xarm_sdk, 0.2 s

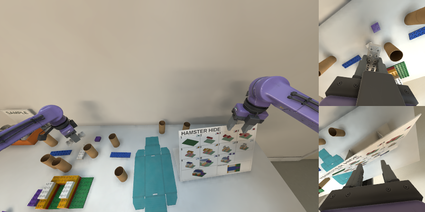R 421 -357 308, 0 0 -100, -26 -97 0, 51. L 498 477 141, 1 0 -100, -64 -77 0, 30. Base. Camera 133 -2 717, 74 -2 -68, -3 -100 0
right.set_servo_cartesian([421.0, -356.6, 307.8, 179.9, 0.1, -14.9])
right.set_gripper_position(465)
left.set_servo_cartesian([497.6, 476.9, 141.0, -179.8, -0.5, -39.9])
left.set_gripper_position(275)
base.move(0.0, 0.0, 0.0)

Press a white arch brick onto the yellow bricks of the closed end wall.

right.set_servo_cartesian([420.9, -356.7, 307.9, 179.9, 0.0, -14.9])
right.set_gripper_position(470)
left.set_servo_cartesian([436.6, 492.0, 151.8, -180.2, -0.1, -57.9])
left.set_gripper_position(185)
